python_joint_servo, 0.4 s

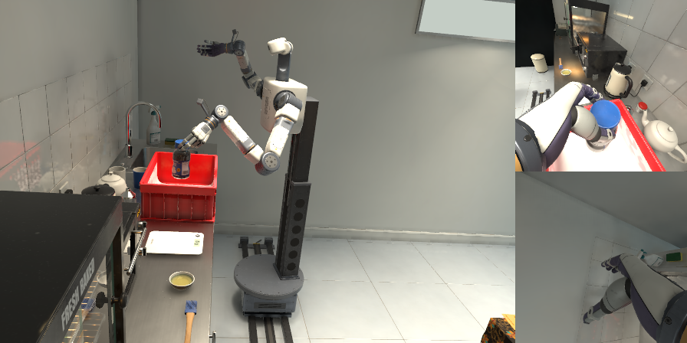R joints 16 89 41 133 -125 88 -17, 434 -428 711, 97 19 13, 23 -90 -36, 96, tips 15 -12 123, 21 106 124, 4 106 125, -13 107 122, -28 104 102. L joints 27 34 -8 117 1 -96 100, 607 375 326, 69 -16 -71, -23 -97 0, 59, tips 15 -7 126, 23 -82 128, 6 -80 126, -10 -43 56, -22 -42 51. Torso joints 900. Base. Camera 768 2140 865, -26 -90 -34, -96 25 9
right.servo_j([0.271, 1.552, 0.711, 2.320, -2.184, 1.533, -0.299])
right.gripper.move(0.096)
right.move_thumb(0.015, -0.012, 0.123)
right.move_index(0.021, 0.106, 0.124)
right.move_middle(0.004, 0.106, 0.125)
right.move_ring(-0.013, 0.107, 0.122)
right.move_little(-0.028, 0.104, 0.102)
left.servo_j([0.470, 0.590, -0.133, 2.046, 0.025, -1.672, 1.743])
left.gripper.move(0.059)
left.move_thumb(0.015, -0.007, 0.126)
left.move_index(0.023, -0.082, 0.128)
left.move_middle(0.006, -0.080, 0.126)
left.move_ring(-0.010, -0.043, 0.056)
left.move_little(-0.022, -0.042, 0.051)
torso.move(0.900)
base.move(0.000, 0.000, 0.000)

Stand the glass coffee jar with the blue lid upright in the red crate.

right.servo_j([0.272, 1.546, 0.713, 2.321, -2.185, 1.535, -0.305])
left.servo_j([0.311, 0.546, -0.201, 1.971, -0.098, -1.475, 1.860])
left.gripper.move(0.044)
left.move_thumb(0.015, -0.034, 0.123)
left.move_index(0.023, -0.079, 0.128)
left.move_middle(0.005, -0.056, 0.119)
left.move_ring(-0.010, -0.042, 0.056)
left.move_little(-0.021, -0.042, 0.051)
